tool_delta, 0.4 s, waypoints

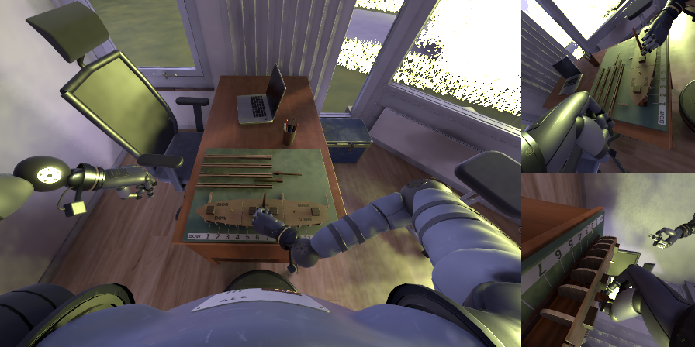R 10 609 256, -2 50 87, -100 -3 -1, 3, tips 16 34 124, 16 60 126, 7 44 67, -10 42 59, -22 40 53. L -349 484 258, 0 100 0, -77 0 -64, 0, tips 21 -44 81, 17 -48 125, 6 -43 75, -10 -40 66, -22 -39 59. Base. Head 0 54. Camera 736, 0 82 58, 100 0 0

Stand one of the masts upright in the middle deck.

R501500501500500500506t500496500i500505500m500500499r500500500l500500500 L500500500500500500500t501499500i499499501m500500500r500500501l500500500 B500500500
